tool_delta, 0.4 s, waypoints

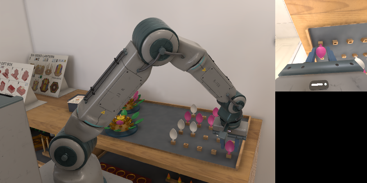R 317 514 782, 14 95 26, -87 0 49, 36. Base. Camera 568, -2 33 94, 100 5 0

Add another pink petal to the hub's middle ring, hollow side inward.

R500500500500500500496 B500500500
